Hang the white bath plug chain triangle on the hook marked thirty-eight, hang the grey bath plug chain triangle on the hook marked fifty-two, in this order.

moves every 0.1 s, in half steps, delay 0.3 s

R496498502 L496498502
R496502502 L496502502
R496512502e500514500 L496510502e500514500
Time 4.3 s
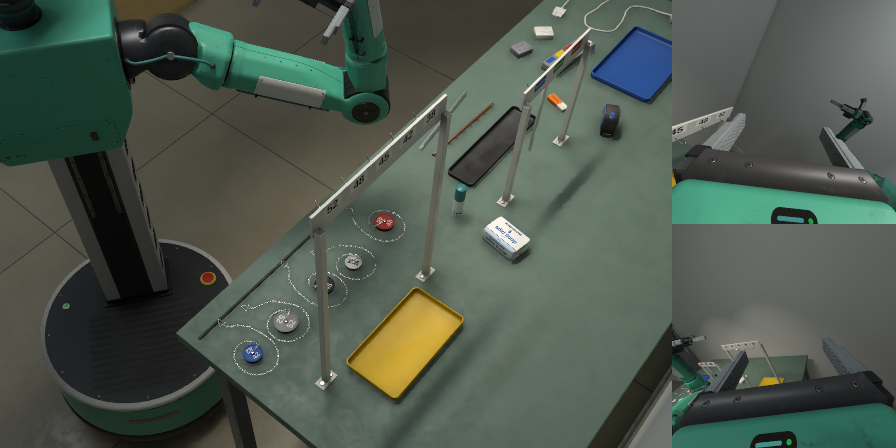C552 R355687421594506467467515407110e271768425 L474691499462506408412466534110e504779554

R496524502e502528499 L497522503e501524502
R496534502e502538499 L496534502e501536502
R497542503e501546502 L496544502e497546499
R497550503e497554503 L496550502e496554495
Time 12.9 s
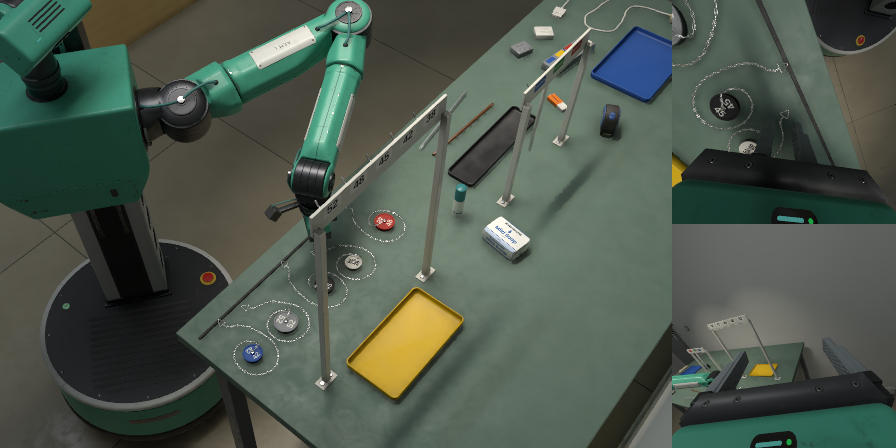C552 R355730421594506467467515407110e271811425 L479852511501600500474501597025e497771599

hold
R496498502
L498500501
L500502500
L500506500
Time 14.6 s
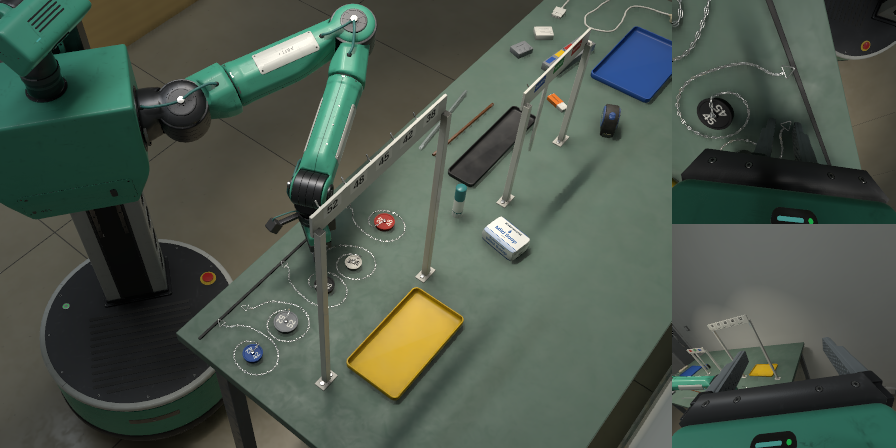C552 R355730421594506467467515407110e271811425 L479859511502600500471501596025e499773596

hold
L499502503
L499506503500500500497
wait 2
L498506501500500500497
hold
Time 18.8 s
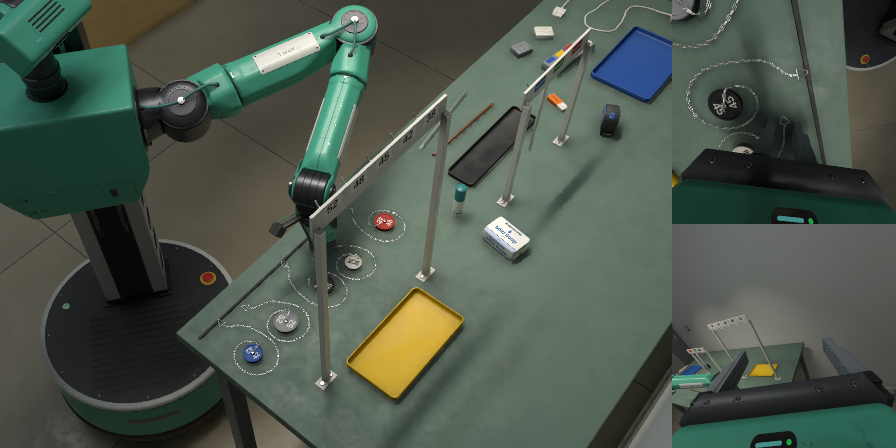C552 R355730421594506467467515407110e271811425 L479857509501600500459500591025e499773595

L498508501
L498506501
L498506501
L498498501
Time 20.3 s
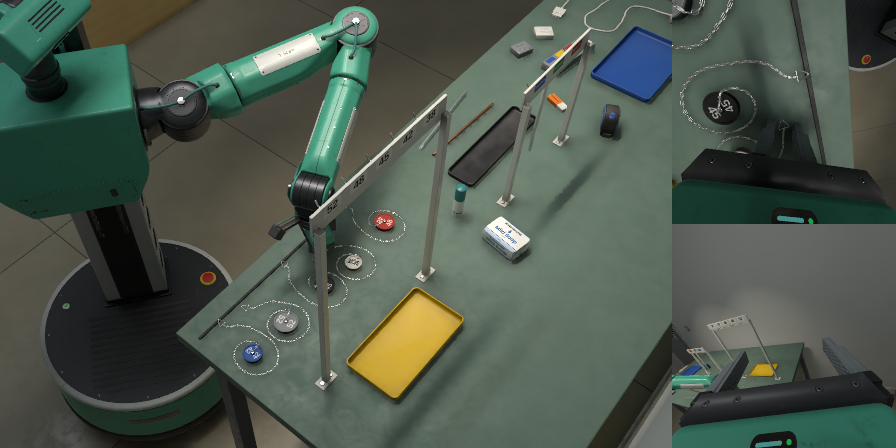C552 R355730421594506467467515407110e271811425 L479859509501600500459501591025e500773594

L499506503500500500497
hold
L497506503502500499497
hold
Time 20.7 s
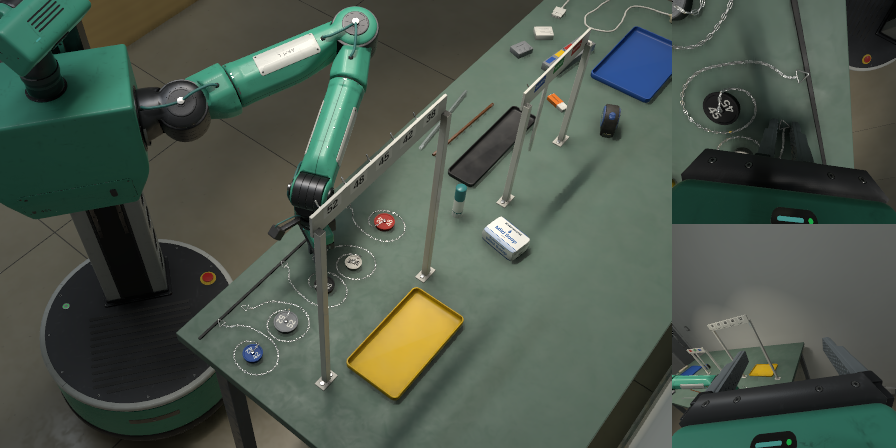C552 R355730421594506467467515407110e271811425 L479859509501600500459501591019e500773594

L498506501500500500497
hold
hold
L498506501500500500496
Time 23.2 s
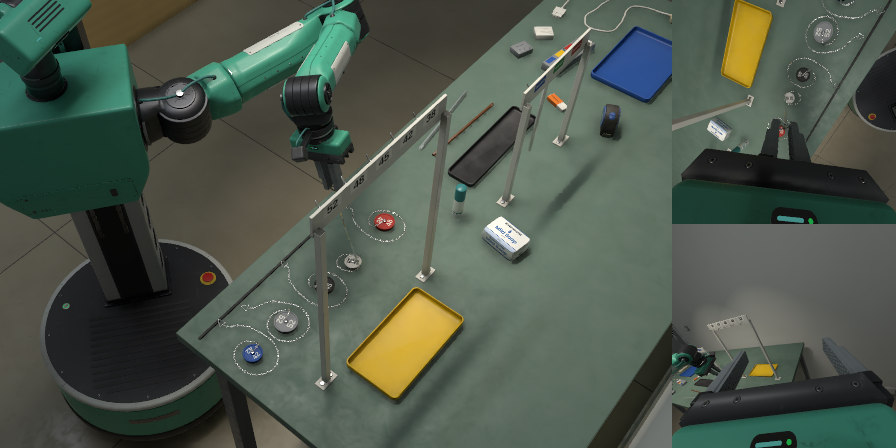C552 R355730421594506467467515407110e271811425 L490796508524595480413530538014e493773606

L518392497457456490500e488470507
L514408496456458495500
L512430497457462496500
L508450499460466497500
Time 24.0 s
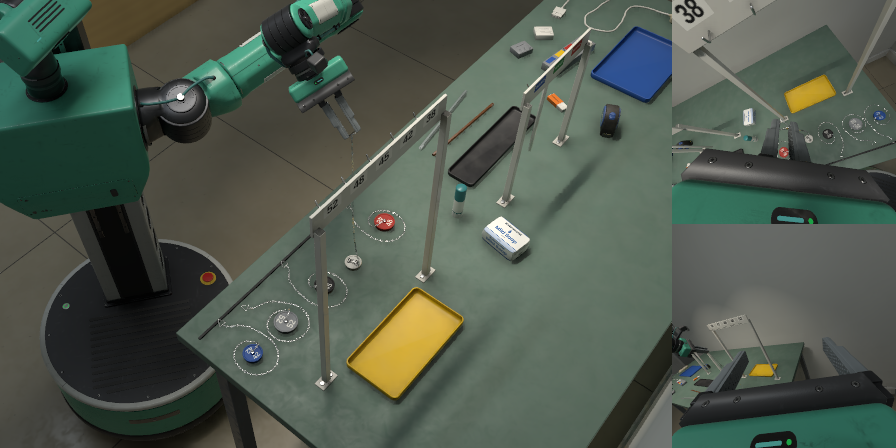C552 R355730421594506467467515407110e271811425 L498759506554571455416538461014e489766609

L500442500488490503500
L503424501488492503500
L514414496488492503500
L527416493488490503500
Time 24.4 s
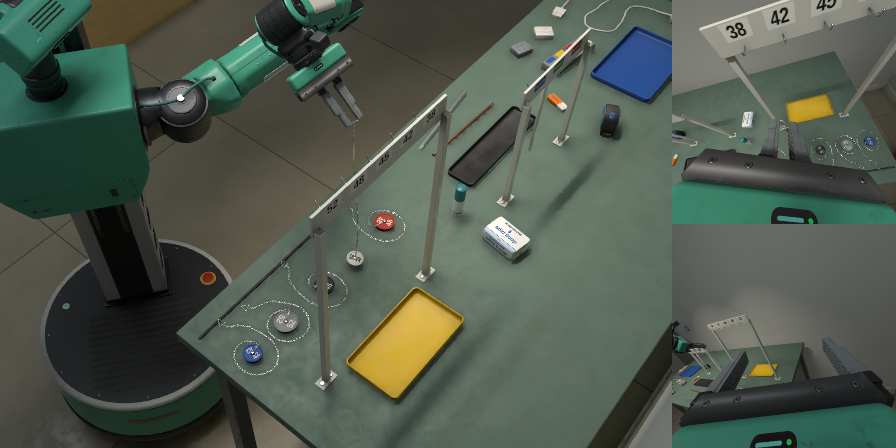C552 R355730421594506467467515407110e271811425 L499750506558566453422530446014e489764608

L535444491487488505500
L536472493483486507500
L528490495481482510500
L523494497479480511500
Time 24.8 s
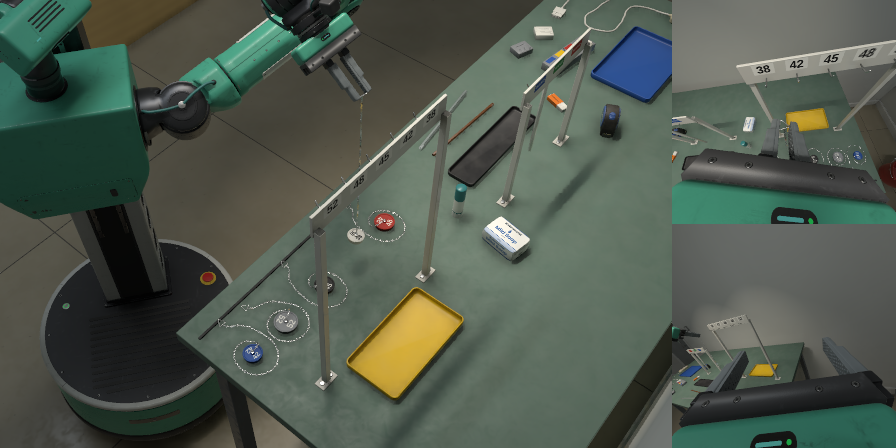C552 R355730421594506467467515407110e271811425 L504734505559564451425523439014e489755604

L522498495481482510500
L528498495482486510500
L534498492488490507500
L535498491
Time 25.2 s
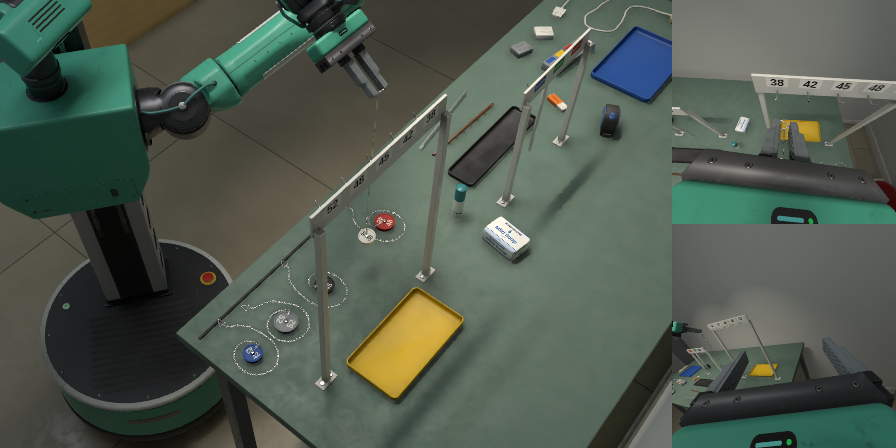C552 R355730421594506467467515407110e271811425 L510732503561562450432508427014e489754603

L526498495497498499500
L514498498
L504496500
hold
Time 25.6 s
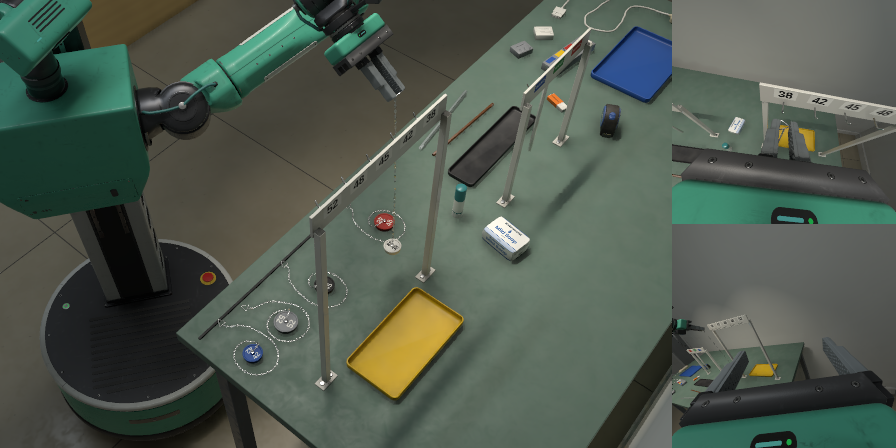C552 R355730421594506467467515407110e271811425 L518732501561561449436500423014e491756601

hold
hold
hold
hold
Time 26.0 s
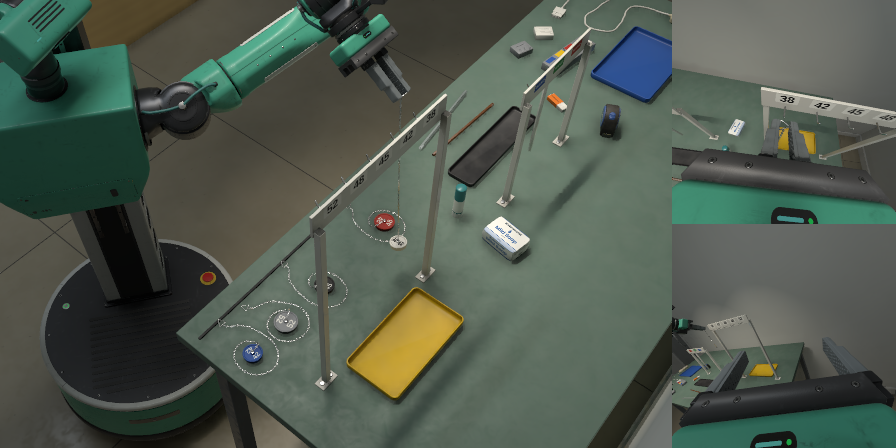C552 R355730421594506467467515407110e271811425 L519732501561560449437499423014e492757601

L505506496
L512514488
L515518485
L513516486
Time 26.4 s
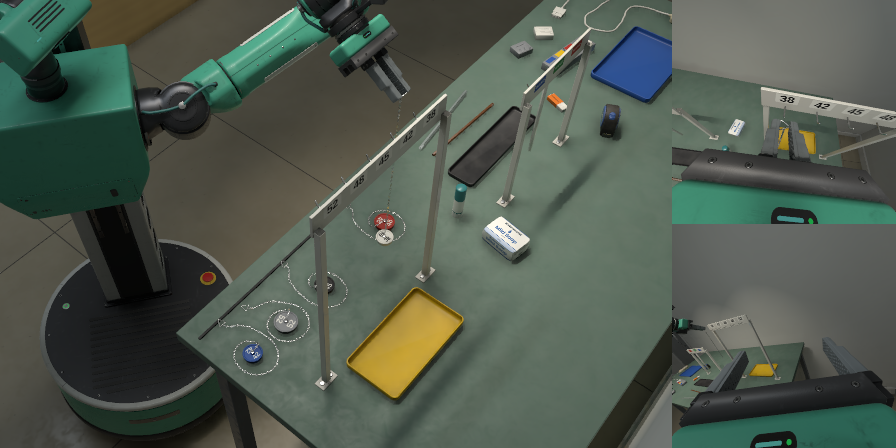C552 R355730421594506467467515407110e271811425 L519732501561560449437499423014e492757601

hold
L499500498
hold
hold
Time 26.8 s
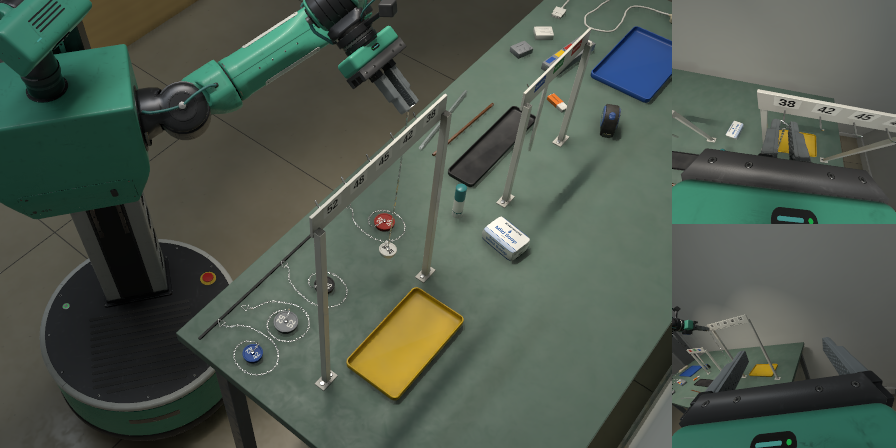C552 R355730421594506467467515407110e271811425 L523736497561560449437499423014e493759599

hold
hold
hold
hold
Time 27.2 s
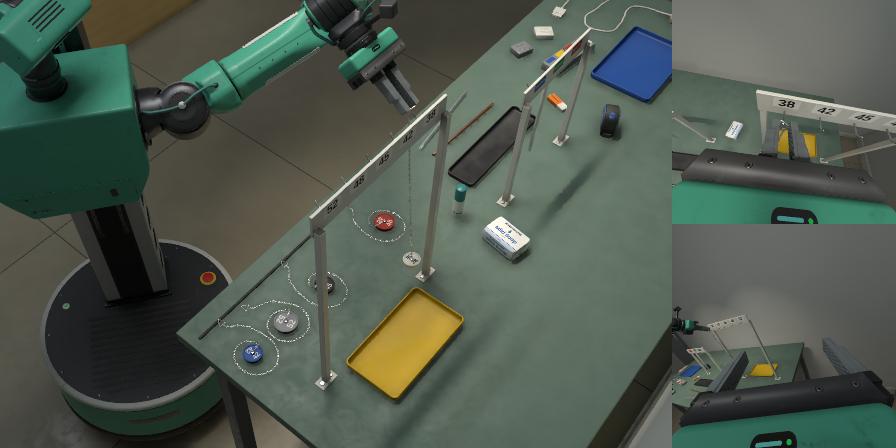C552 R355730421594506467467515407110e271811425 L523736497561560449437499423014e494759599

hold
hold
hold
hold
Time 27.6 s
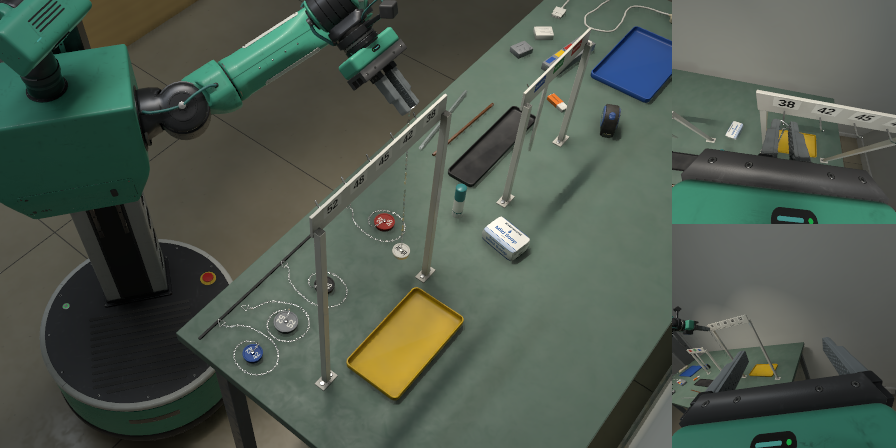C552 R355730421594506467467515407110e271811425 L523736497561560449437499423014e494759599

hold
hold
L498500501
L500504500
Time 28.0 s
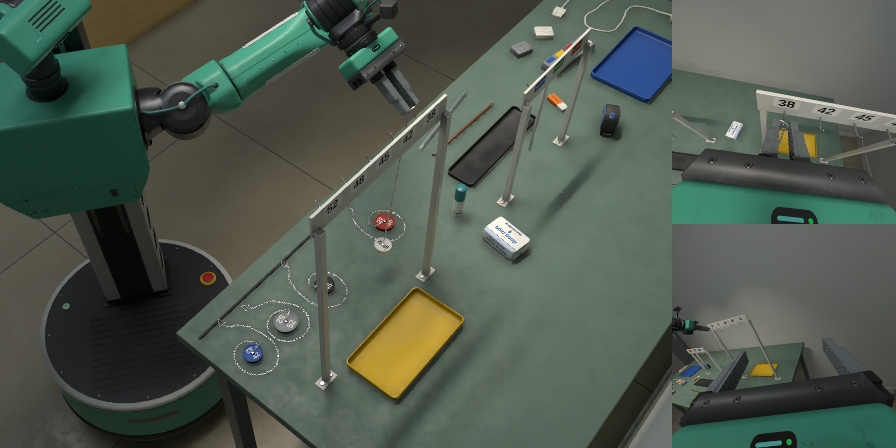C552 R355730421594506467467515407110e271811425 L523736497561560449437499423014e494759599

L502506499
L502506499
L500506500
L500506500
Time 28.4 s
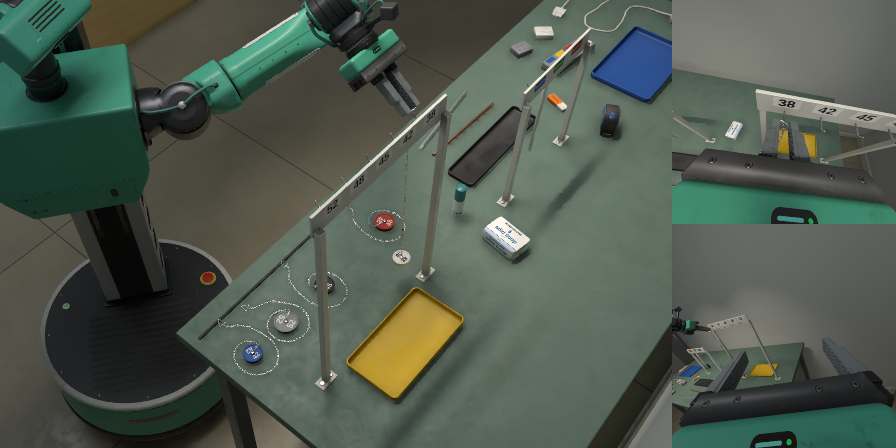C552 R355730421594506467467515407110e271811425 L523737497561560449437499423014e494760599

L501506497
L501506497
L503506497
L503506497
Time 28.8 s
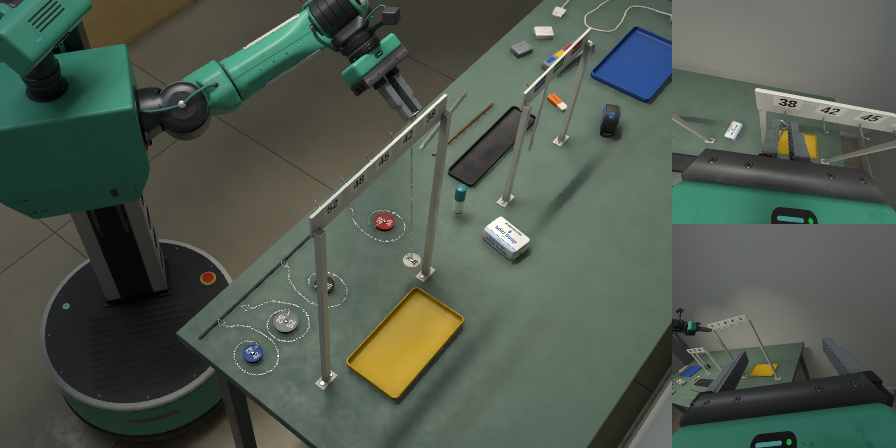C552 R355730421594506467467515407110e271811425 L524739496561560449437499423014e494761599

hold
L498500501
hold
hold
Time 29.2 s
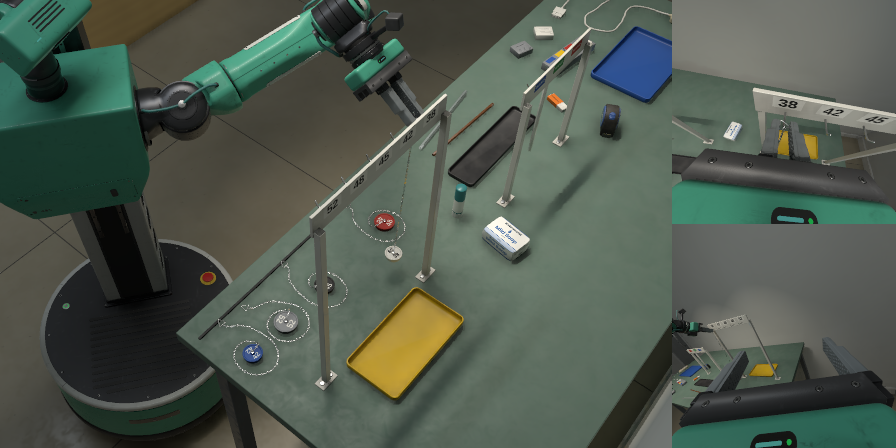C552 R355730421594506467467515407110e271811425 L526740495561560449437499423014e495762598

hold
hold
hold
L499498503500500500516
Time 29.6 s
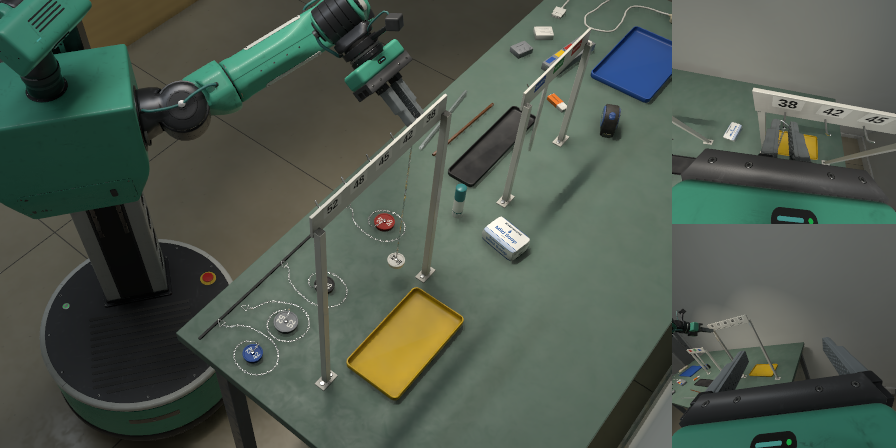C552 R355730421594506467467515407110e271811425 L525740495562560449437499423014e495762598

hold
hold
hold
hold
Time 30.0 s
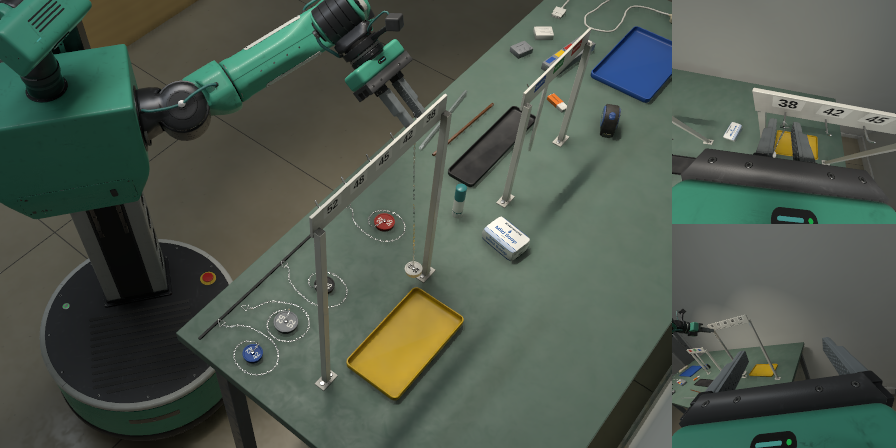C552 R355730421594506467467515407110e271811425 L526741495561560449437499423030e495762598

hold
hold
L496498502
hold
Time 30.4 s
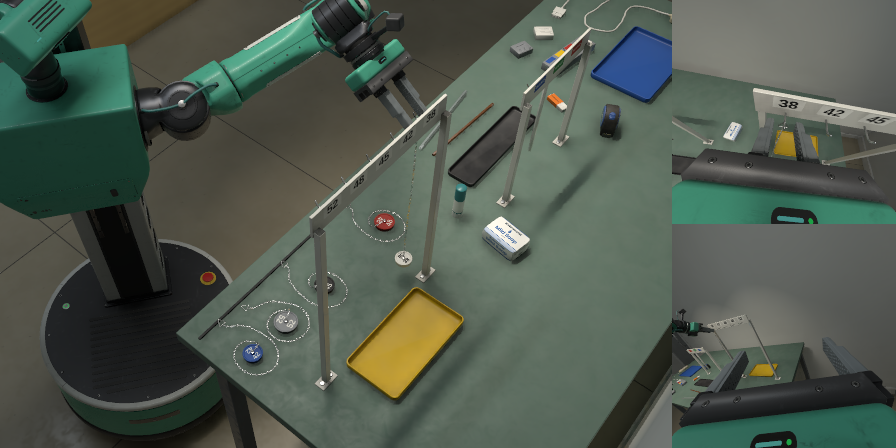C552 R355730421594506467467515407110e271811425 L526740495561560449437499423030e495762598

hold
hold
hold
hold
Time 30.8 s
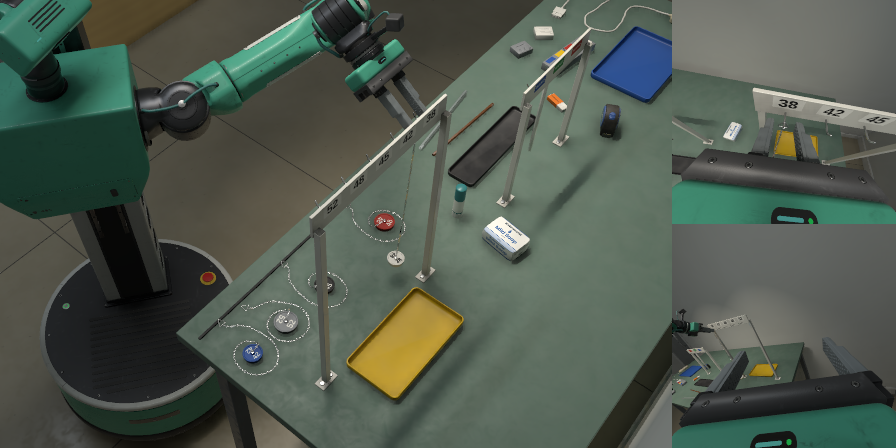C552 R355730421594506467467515407110e271811425 L526741495561560449437499423030e495762598

hold
hold
hold
hold
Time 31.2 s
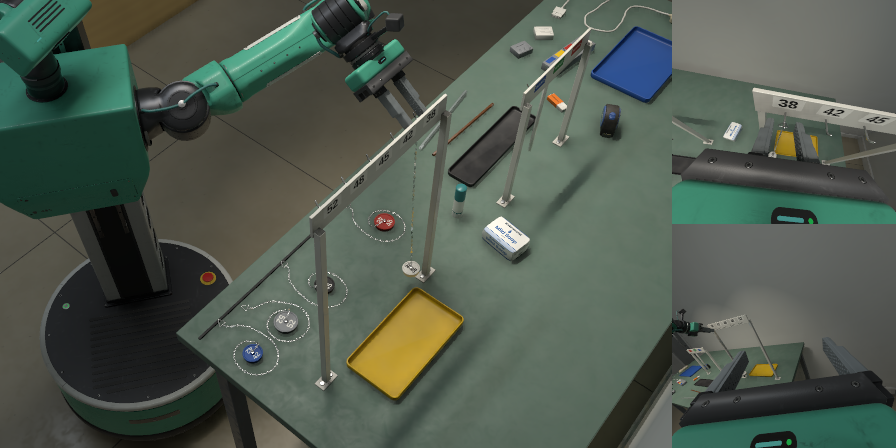C552 R355730421594506467467515407110e271811425 L526741495561560449437499423030e495762598

hold
hold
hold
hold
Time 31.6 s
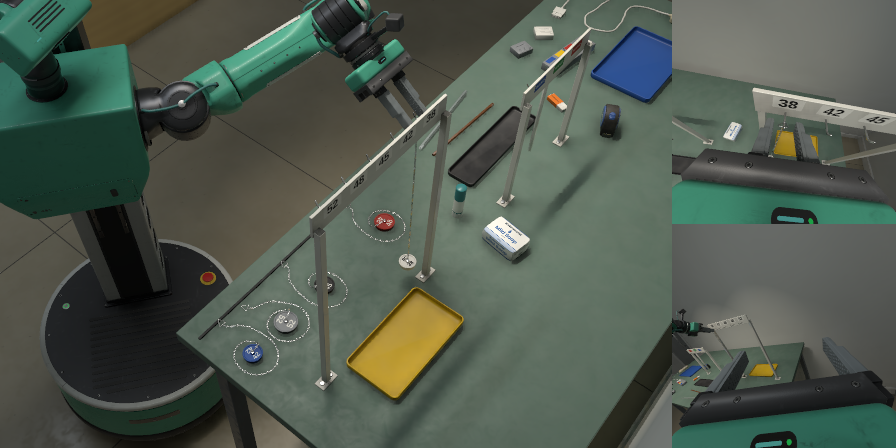C552 R355730421594506467467515407110e271811425 L526741495561560449437499423030e495762598

hold
hold
hold
hold
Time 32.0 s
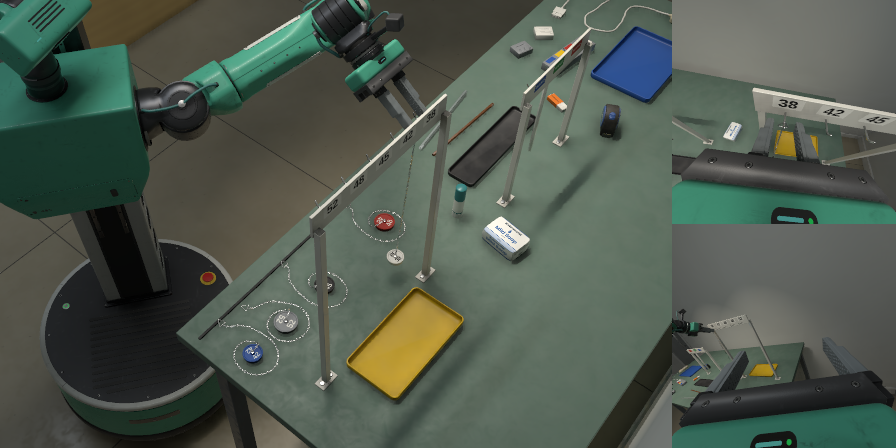C552 R355730421594506467467515407110e271811425 L526741495561560449437499423030e495762598

hold
hold
hold
hold
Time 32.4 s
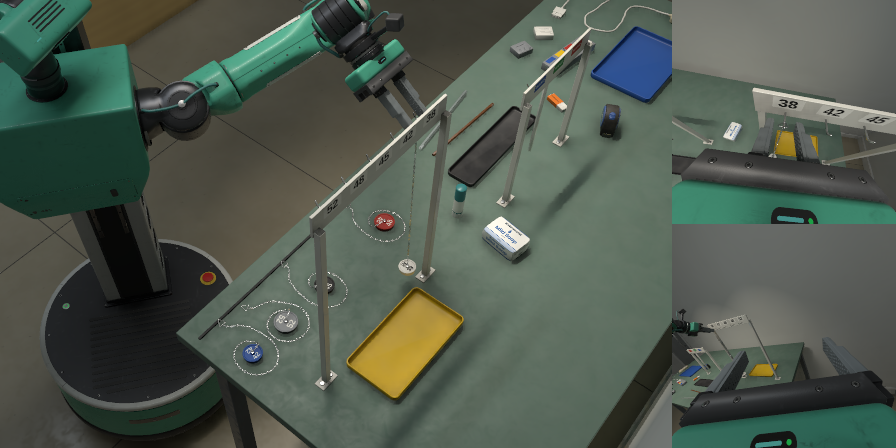C552 R355730421594506467467515407110e271811425 L526741495561560449437499423030e495762598

hold
hold
hold
hold
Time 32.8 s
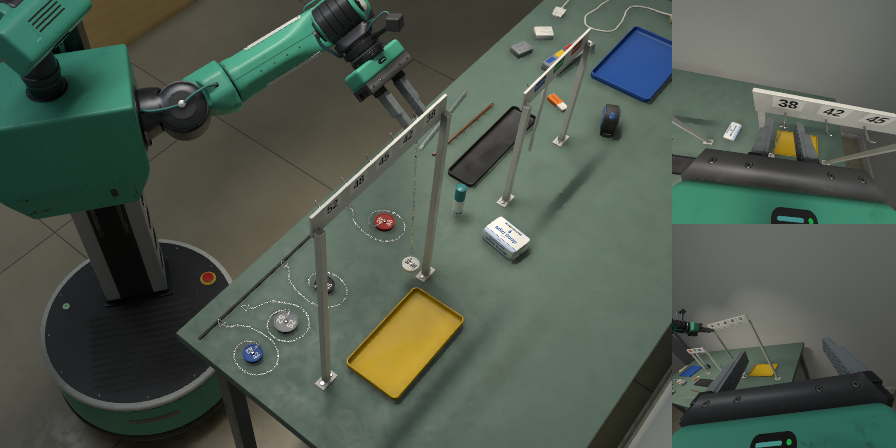C552 R355730421594506467467515407110e271811425 L526741495561560449437499423030e495762598

hold
hold
hold
hold
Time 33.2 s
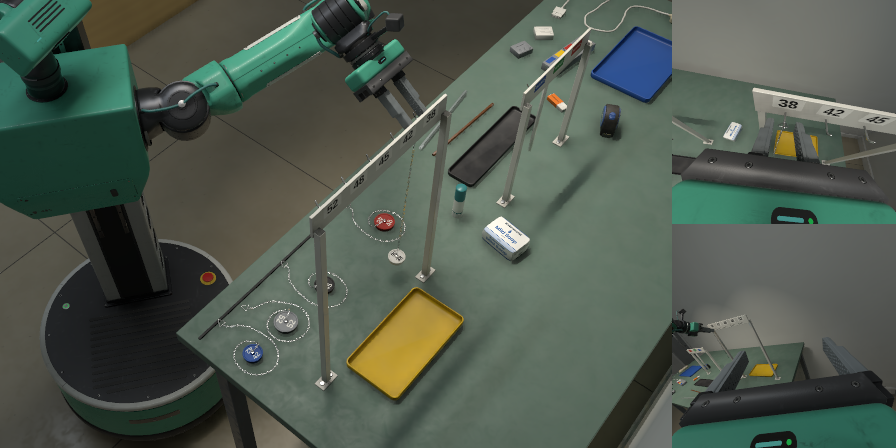C552 R355730421594506467467515407110e271811425 L526741495561560449437499423030e495762598

hold
hold
hold
hold
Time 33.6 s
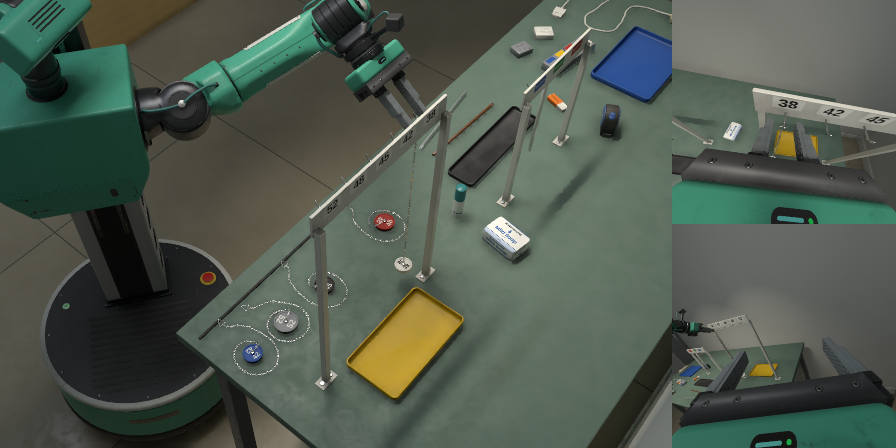C552 R355730421594506467467515407110e271811425 L526741495561560449437499423030e495762598

hold
hold
hold
hold
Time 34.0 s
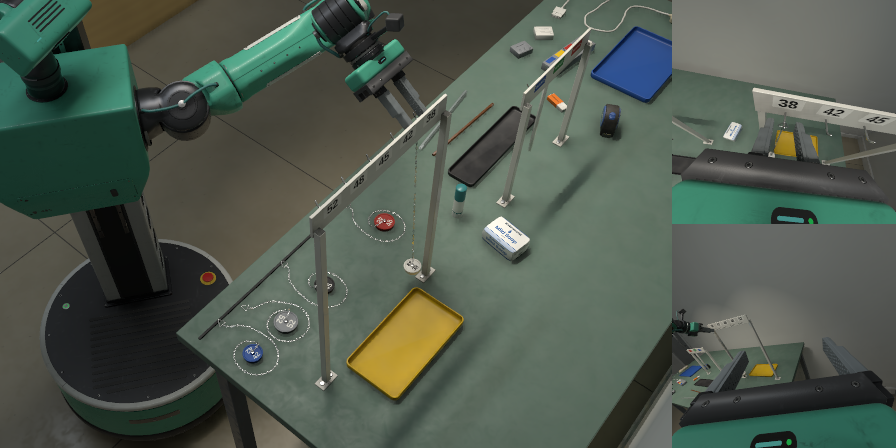C552 R355730421594506467467515407110e271811425 L526741495561560449437499423030e495762598

hold
hold
hold
hold
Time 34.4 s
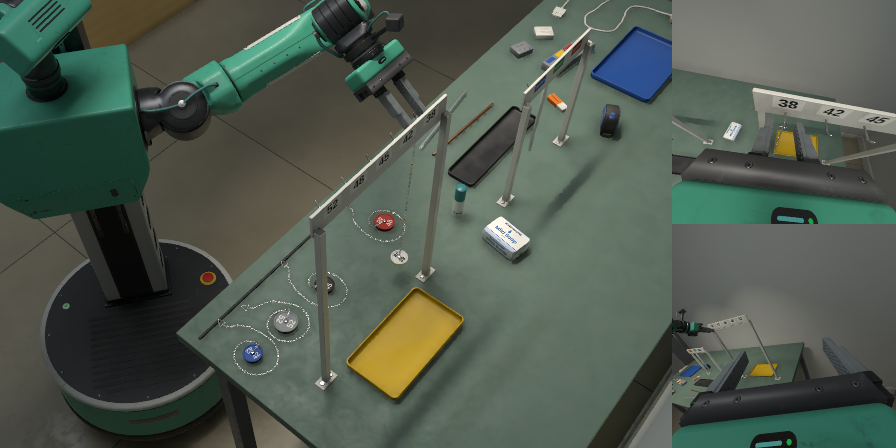C552 R355730421594506467467515407110e271811425 L526741495561560449437499423030e495762598

hold
hold
hold
hold
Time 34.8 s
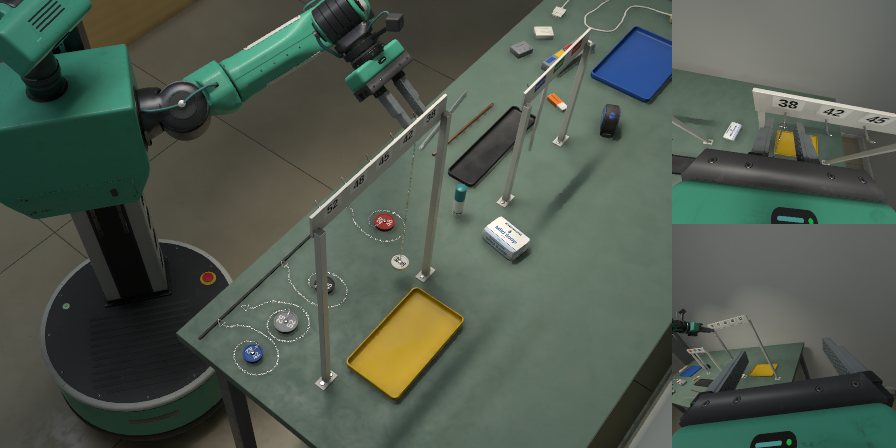C552 R355730421594506467467515407110e271811425 L526741495561560449437499423030e495762598

hold
hold
hold
hold
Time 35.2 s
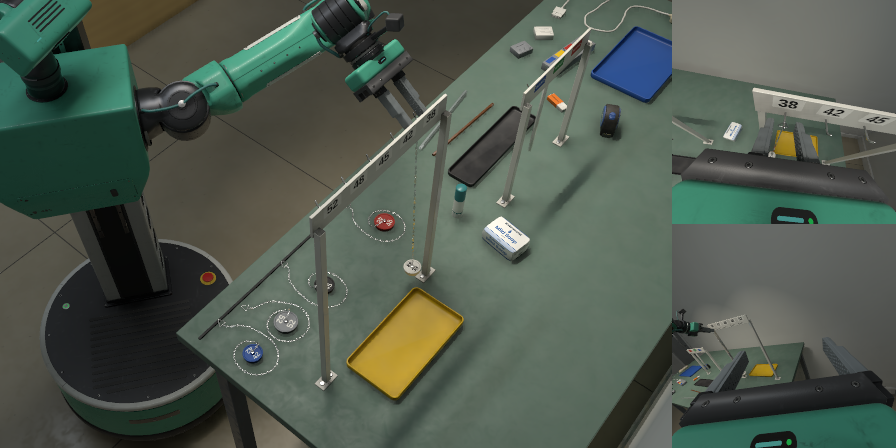C552 R355730421594506467467515407110e271811425 L526741495561560449437499423030e495762598

hold
hold
hold
hold
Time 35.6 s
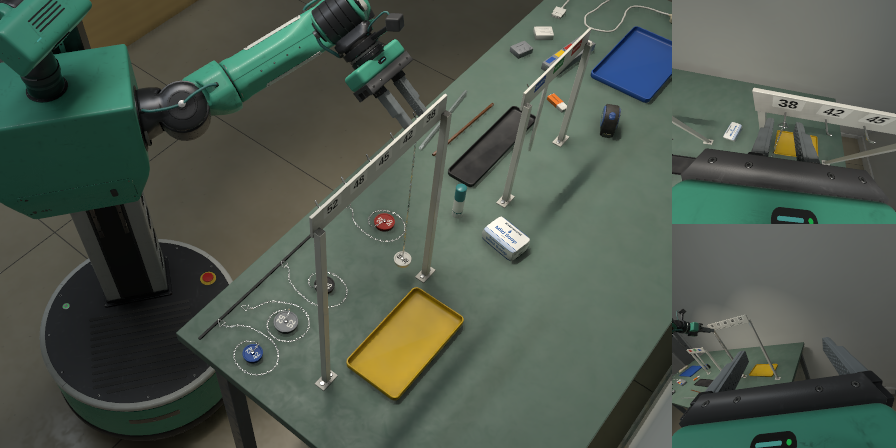C552 R355730421594506467467515407110e271811425 L526741495561560449437499423030e495762598

hold
hold
hold
hold
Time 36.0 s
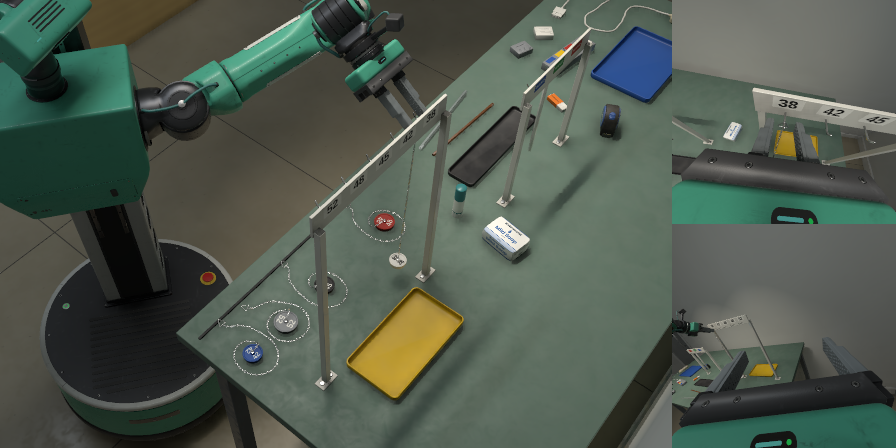C552 R355730421594506467467515407110e271811425 L526741495561560449437499423030e495762598

hold
hold
hold
hold
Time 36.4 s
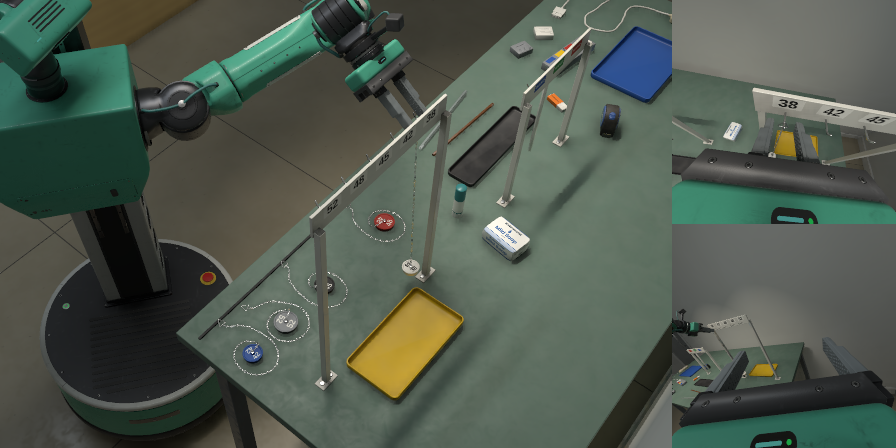C552 R355730421594506467467515407110e271811425 L526741495561560449437499423030e495762598

hold
hold
hold
hold
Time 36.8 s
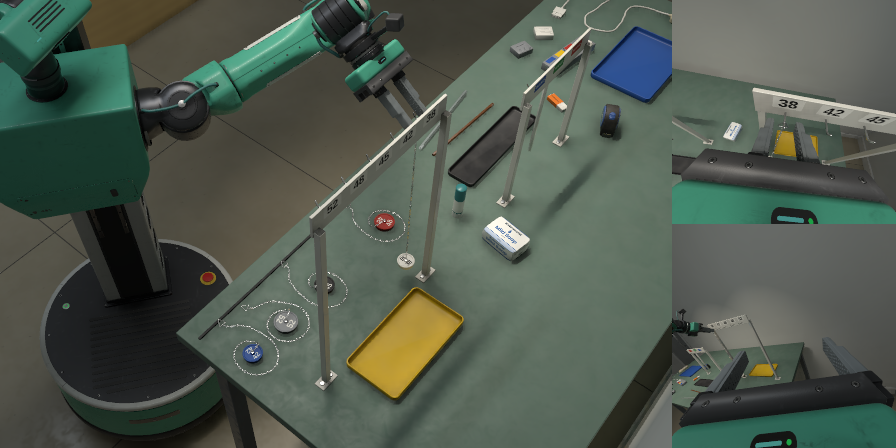C552 R355730421594506467467515407110e271811425 L526741495561560449437499423030e495762598

hold
hold
hold
hold
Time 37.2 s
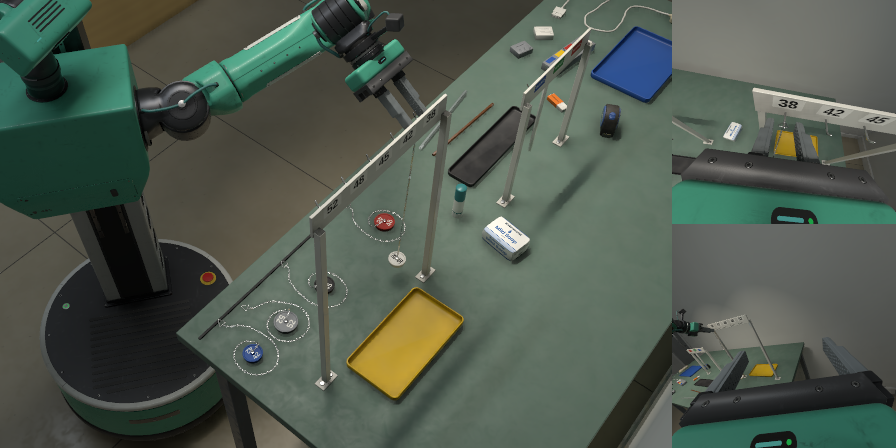C552 R355730421594506467467515407110e271811425 L526741495561560449437499423030e495762598

hold
hold
L485494511
L473494522
